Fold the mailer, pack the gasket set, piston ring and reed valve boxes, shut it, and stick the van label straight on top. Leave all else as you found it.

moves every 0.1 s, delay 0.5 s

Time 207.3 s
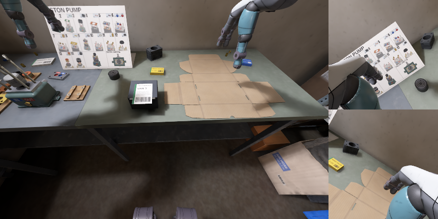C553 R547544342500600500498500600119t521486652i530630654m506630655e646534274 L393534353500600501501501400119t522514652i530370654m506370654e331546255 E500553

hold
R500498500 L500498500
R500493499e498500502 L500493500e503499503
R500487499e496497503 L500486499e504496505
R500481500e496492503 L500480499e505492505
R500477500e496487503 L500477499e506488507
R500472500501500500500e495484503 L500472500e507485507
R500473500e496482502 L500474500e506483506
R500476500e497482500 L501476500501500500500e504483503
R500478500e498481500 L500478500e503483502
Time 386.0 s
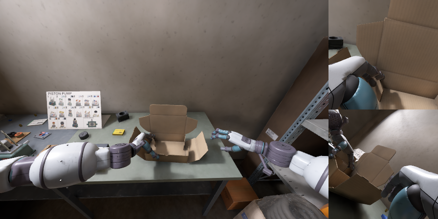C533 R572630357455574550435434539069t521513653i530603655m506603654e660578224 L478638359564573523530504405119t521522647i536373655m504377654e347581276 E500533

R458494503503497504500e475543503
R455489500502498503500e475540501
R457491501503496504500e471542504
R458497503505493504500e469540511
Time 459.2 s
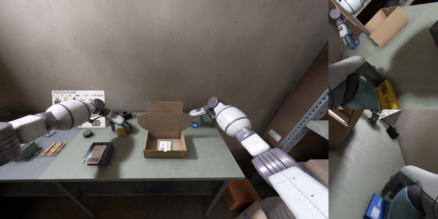C533 R554651426503598518405497532088t521504654i530612655m506612654e596602303 L410651407504598517400503508110t521507653i529377655m506377655e364567300 E500533

Ri500496500m500495500 Lt500494501i500504500
Rt500504500i500496500m500495500 Lt501493501i500504500m500504500
Rt500505500i500496500m500495500 Li500505500m500504500
Ri500496500m500495500 Lm500504500
Rt500506500i500496500m500495500 Lt501493501i501505500m500504500
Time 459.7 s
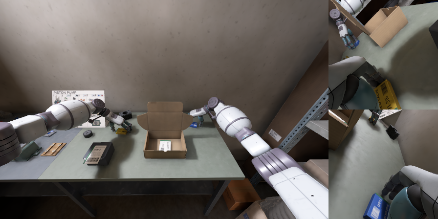C533 R554651426502598518405496532084t521504653i530609655m506608654e597602303 L410651407504598517400502508107t521507653i529380655m506380655e364567300 E500533

Ri500496500m500495500 Li501505500m500504499
Rt500506500i500495500m500495500 Li500505500m500504499
Rt500507500i500495500m500495500 Lt501493500i500506500m500505499
Ri500495500m500495500 Li500506500m500505500
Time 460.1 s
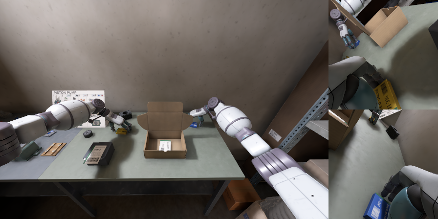C533 R554651426502598518405496532079t521504653i530604655m506603654e597602303 L410651407504598517400503508102t521506653i529384655m506384655e364567300 E500533

Rt501507500i500495500m500495500 Li500506500m500505500
Rt501507500i500495500m500495500 Lt501491501i500506501m500505501
Rt501507500i500494500m500495500 Lt501491501i500506501m500505501
Rt501508501i500494500m500495500 Li500506500m500505500
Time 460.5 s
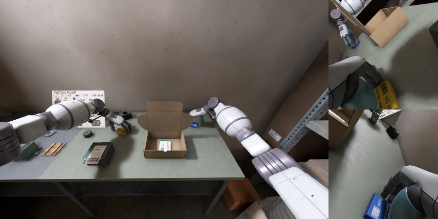C533 R554651426502598518405496532071t521506653i530598655m506597654e597602303 L410651407504598517400503508096t521505653i530388654m506389654e364567300 E500533

Rt501508501i500494500m500495500 Lt501492501i500504500m500505500
Rt501508500i500494500m500495500 Li500504500m500505500
Ri500494500m500495500 Li500505500m500505500
Rt501504500i500498500m500499500 Lm500505500
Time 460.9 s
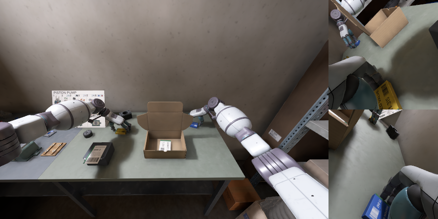C533 R554651426502598518405496532062t520509653i530593655m506591654e596602303 L410651407504598517400503508087t520500653i530392655m506395655e364567300 E500533

Rt501508500i500496499m500499499 Lm499500500
Rt501514500i500494498m500498499 Lt501498500i500505500
Rt502515500i500492498m500497499
Rt502516499i500491498m500495499 Li500505500
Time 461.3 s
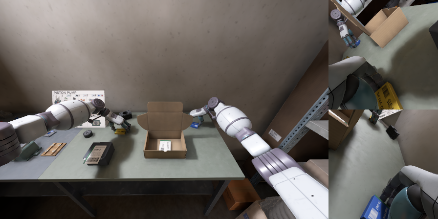C533 R554651426502598518405496532055t520511653i529587655m506586655e596602303 L410651407504598517400503508081t520499653i529395655m506400655e364567300 E500533

Rt502516499
Li501505500
hold
Li500505500
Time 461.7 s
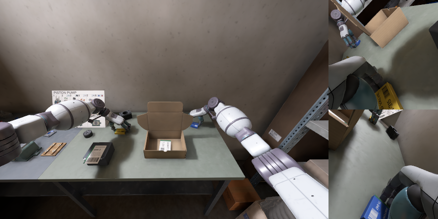C533 R554651426502598518405496532054t520512653i530586655m506585654e596602303 L410651407505598517400503508080t520500653i529398655m505400655e364567300 E500533

Li500505500
hold
Li500505500
Lt501494501i500502500m500501500
Lt501489501i500504499m501503499
Lt501484501i500507499m501504499
R500501500 L500503501i500508499m500504499
R502488500 L500489500t502484501
R505471499 L500472500i500508500m500504500e492483496
R509451497 L499451499m500505499e488474494
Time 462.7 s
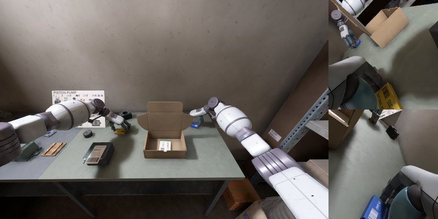C533 R554651426502598518405496532053t520512653i530586655m506585655e596602303 L410651407505598517400504508078t520499653i529400655m505401655e364567300 E500533

R512443492 L499442495e486471492
R514444483501498500500e526482495 L501442488501499500500e480473486
R514451474501495500500 L504447481e476474479
R514462462503491500500 L510459467502499500500e469479469
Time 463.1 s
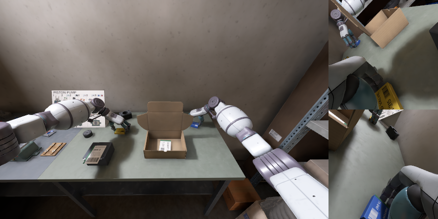C533 R555646425502598518405496532053t521512653i530586655m506585655e599600301 L410647406505598517400503508075t521496653i530401654m506402654e362564298 E500533

R513474452504489500500 L516472455503499499500e465484461
R513483444504487499500 L520483447504498499500e465489458
R511485442504487499500 L522486445504498499500e468491457
R507488441504487500500 L522489444504498499500t500487500i500509499e472493458
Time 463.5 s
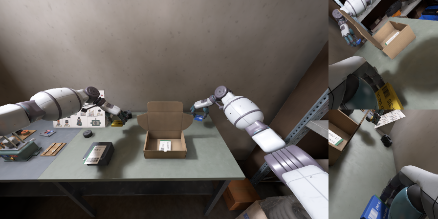C533 R560624420502598520404496529053t521512653i530586655m506585655e609594299 L410624403504598518400503507074t521496653i530401655m506402654e354553293 E500533

R501490441504488500500 L522490444504498499500e475494459
R489491443502490500500 L522490444504499499500e477495459
R478494446501493500500 L520492447503499499500e482497465
R467496451500496500500 L513493466502499499500
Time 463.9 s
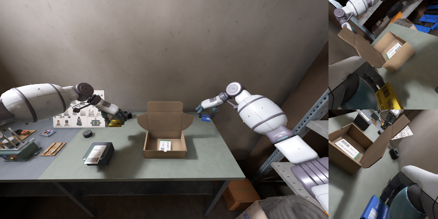C533 R565615399500596527401496513053t521512653i530586655m506585655e624596285 L418614383504597524400503504074t521496653i530401655m506402654e341547277 E500533

R460498456
R454500463
R450500470
R445498477
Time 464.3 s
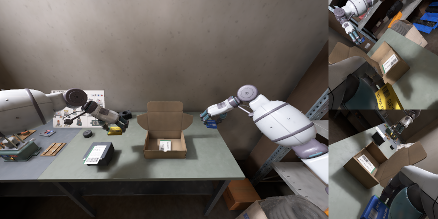C533 R561611377496595531400496500053t521512653i530586655m506585655e635597270 L426610362503595530400503502074t521497653i530401655m506402654e332545261 E500533

R442498483
R441497491
R440498496
R440497499
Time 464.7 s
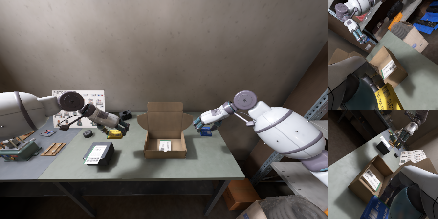C533 R544610361496595531400497499053t521512653i530586655m506585655e636600267 L427610358504595531400503501074t521497653i530401655m506402654e331545259 E500533

R440497499
R440497498
R444497498
R463498498 Lt499487500m500504500
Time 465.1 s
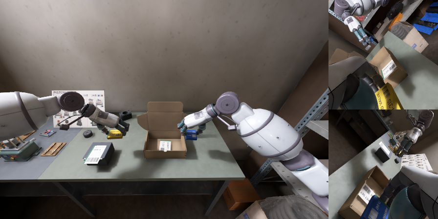C533 R521609357496595531400497499053t521512653i530586655m506585655e625605277 L427610358504595531400503502074t521497653i530401655m506402654e331545259 E500533

hold
hold
hold
hold
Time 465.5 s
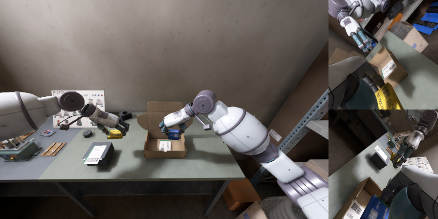C533 R497608356496595531400496499053t521512653i530586655m506585655e609608290 L428610358504595531400503502074t521497653i530401655m506402654e331545259 E500533

Rt500516499
R499500500
R499499500 L498500499
hold
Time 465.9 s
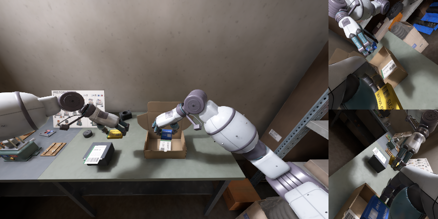C533 R493608356496595531400496498053t521512653i530586655m506585655e606608291 L427610358504595531400503502074t520497653i530401655m506402655e330545259 E500533

hold
hold
hold
R498515510497500500500
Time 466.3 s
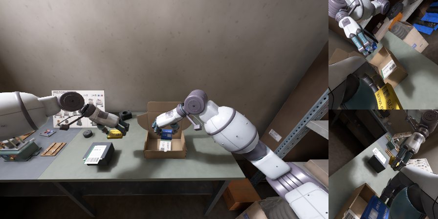C533 R493608355496595531400496498053t520512653i530586655m506585655e606609291 L427610358504595531400503502074t520497653i530401655m506402655e331545259 E500533

R497530520494500500500 Lt502487500i500508499
R496540525492500500500
R496539525493500500500
R497538521494500500500
R498537516496500500500
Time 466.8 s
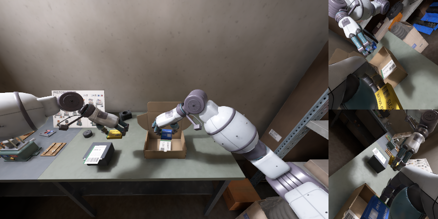C533 R493608356496595531400496498053t520512653i530586655m506585655e606609292 L427610358504595531400503502074t520497653i530401655m506402655e331545258 E500533

R499535510498500500500
R500533505
R500531502
R500531501
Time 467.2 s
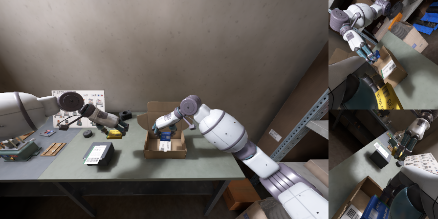C533 R492623365496598520400496499053t520512653i530586655m506585655e600613292 L427610358504595531400503502074t521497653i530401655m506402655e331545258 E500533

R500527501
R500519501
R500511500
hold
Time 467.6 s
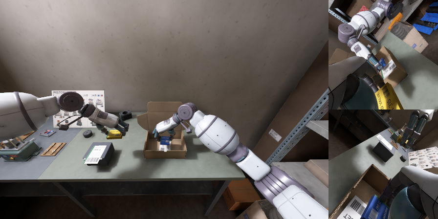C533 R491637369496598517400496499053t520512653i530586655m506585655e598617290 L427610358504595531400503502074t521497653i530401655m506402655e331545258 E500533

hold
Rt502516499m500495498
hold
Rt501508500i500496499m500497499
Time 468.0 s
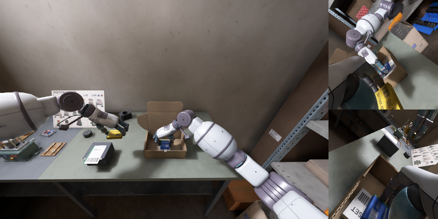C533 R491647369496598517400496499053t520512653i530586655m506585655e597620287 L427610358504595531400503502074t521497653i530401655m506402655e331545258 E500533

Rt499500500i500499500m500500501
Rt500499500i500501500m500501500
Rm500501500
Rt500499500i500501500m500501500
Ri500501500m500502500 Lt500487501
Rt500496500i500506500m500505500
Rt501494500i500512500m500512500
Rt502493500i500516500m500517500
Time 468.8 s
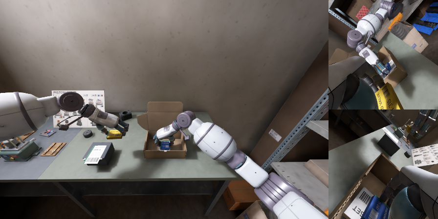C533 R491647369496598518400496499056t519510653i530587655m506586655e597620288 L427610358504595531400503502074t521497653i530401655m506402655e331545258 E500533

Rt502492500i500516500m500517500
Rt501492500i500513500m500514500
Rt500495500
Rt500499500
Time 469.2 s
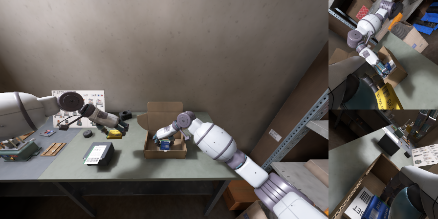C533 R491647369496598518400496499065t520507653i530593655m506592655e597620287 L427610358504595531400503502074t520497653i530401654m506402655e331545258 E500533

Rt500502500
Rt500503500
Rt500503500
Rt500503500
